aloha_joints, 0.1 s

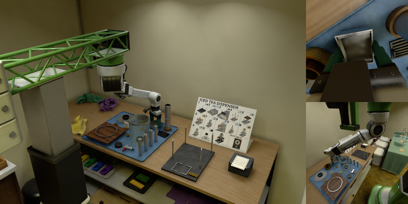R joints -37 62 98 45 -74 -65 7, 890 74 34, 0 1 -100, -35 -94 -1, 74. Torso joints 609. Base. Camera -685 -869 1073, 77 47 -42, 51 -86 -2
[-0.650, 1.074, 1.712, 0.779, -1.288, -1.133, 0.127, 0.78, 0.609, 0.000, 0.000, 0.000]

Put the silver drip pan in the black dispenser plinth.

[-0.709, 1.141, 1.721, 0.921, -1.301, -1.204, 0.115, 0.68, 0.610, 0.000, 0.000, 0.000]
